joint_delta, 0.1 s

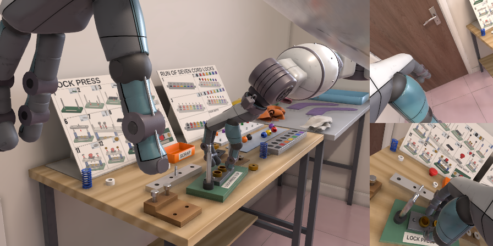R joints 134 52 -98 126 55 -85 91, 701 -167 72, 0 0 -100, 97 -25 0, 26, tips 21 35 153, 34 81 154, 9 82 154. L joints 132 85 -62 123 86 -88 37, 599 429 306, 0 0 -100, -100 0 0, 119, tips 22 14 152, 30 -130 154, 6 -130 154. Torso joints 268. Base. Camera 396 625 387, 45 -86 -24, -88 -47 2

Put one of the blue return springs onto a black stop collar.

R524546503548520489493505t501497500i500502500m500502500 L501500501501500499501500
